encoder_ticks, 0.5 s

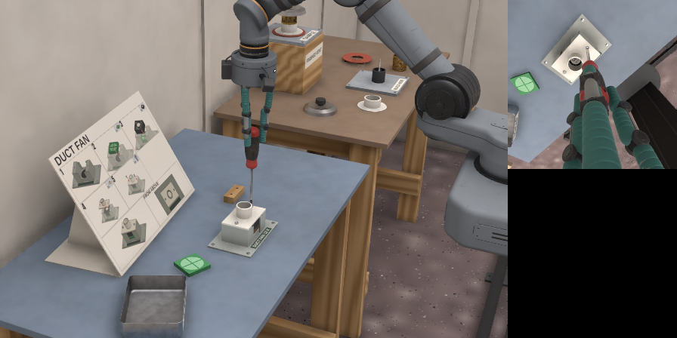R joints 17 -12 40 81 -19 69 -21, 640 -82 1064, 1 0 -100, -6 -100 0, 31. Torso joints 874. Base. Camera 2 1384 1792, 35 -82 -45, -91 -40 2
2237,1914,2501,2971,1831,2833,1814,31,874,0,0,2048

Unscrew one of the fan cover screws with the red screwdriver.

2145,2039,2497,2979,1832,2822,2537,0,874,0,0,2048
